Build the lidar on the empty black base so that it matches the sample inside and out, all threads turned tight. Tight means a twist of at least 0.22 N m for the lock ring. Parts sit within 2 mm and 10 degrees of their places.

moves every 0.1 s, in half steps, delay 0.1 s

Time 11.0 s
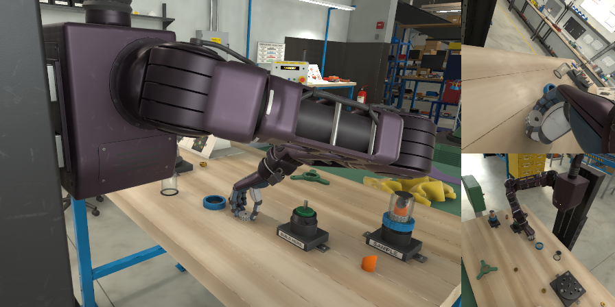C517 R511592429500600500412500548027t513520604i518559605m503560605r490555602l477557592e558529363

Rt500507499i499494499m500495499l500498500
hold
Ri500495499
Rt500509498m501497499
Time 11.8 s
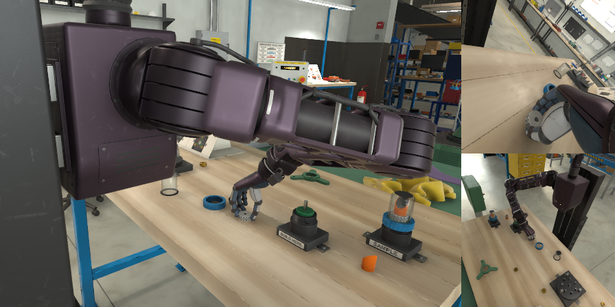C517 R511592429500600500412500548027t513519604i518558605m503560605r490553602l477555592e558529363

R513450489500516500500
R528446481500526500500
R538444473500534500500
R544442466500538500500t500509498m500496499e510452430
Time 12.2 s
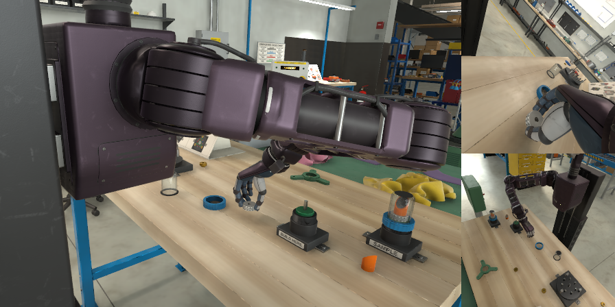C517 R516580426500600500422500562027t513519604i518558605m504560605r490553602l477555592e561522354

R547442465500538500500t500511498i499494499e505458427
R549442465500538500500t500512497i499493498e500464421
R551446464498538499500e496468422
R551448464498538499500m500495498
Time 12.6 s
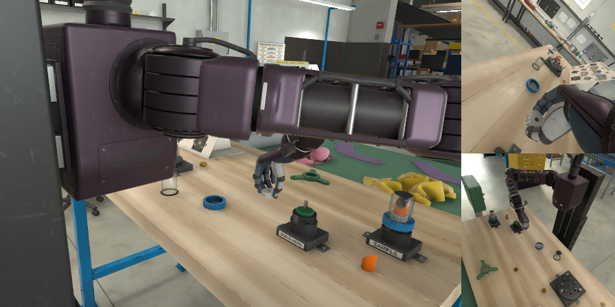C517 R527568418500600501441500581027t512520604i517558605m503560605r490553602l477555592e561514338

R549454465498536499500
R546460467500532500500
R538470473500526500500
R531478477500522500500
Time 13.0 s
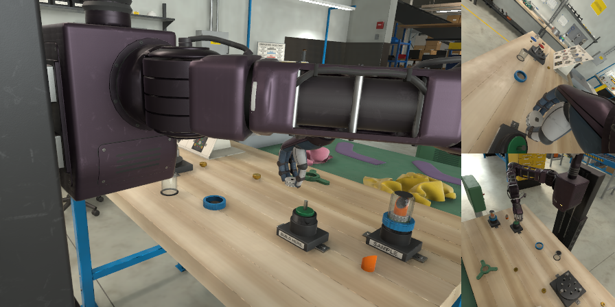C517 R536561412500600501460499592027t512520604i517558605m503559605r490553602l477555592e559510326

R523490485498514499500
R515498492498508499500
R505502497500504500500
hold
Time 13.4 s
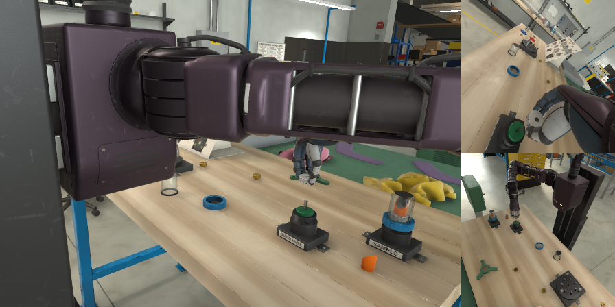C517 R540559409500600500468500595027t512520604i517558605m503559605r490553602l477555592e557510322

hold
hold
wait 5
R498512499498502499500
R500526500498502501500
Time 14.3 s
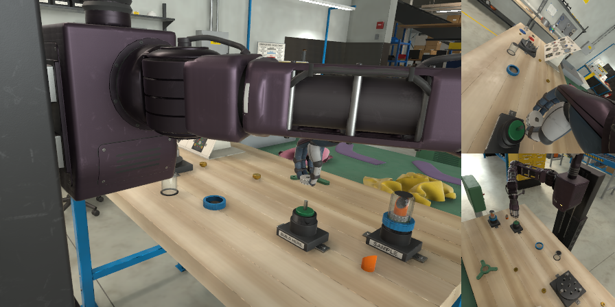C517 R540561409500600500469500595027t512520604i517558605m503559605r490553602l477555592e557510322

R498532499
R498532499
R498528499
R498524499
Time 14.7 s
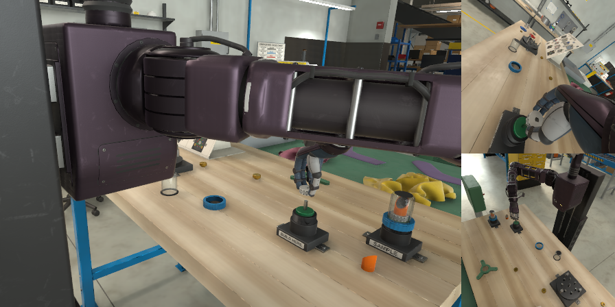C517 R540566409499600499469500595027t512520604i517558605m503559605r490553602l477555592e558513323

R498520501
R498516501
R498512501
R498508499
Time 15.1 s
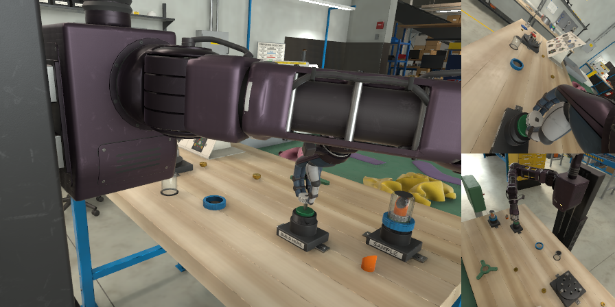C517 R540570409499600499469500595027t512520604i517558605m503559605r490553602l477555592e558514323

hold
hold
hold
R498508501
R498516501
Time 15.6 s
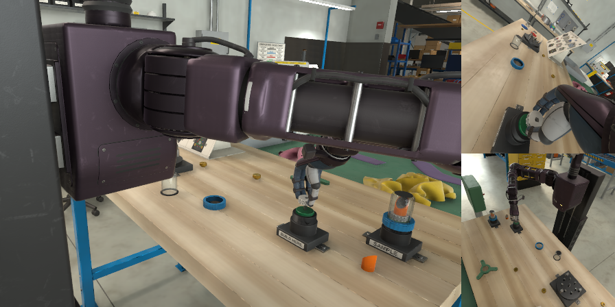C517 R540572408499600499469501595027t512520604i517558605m503559605r490553602l477555592e558515323

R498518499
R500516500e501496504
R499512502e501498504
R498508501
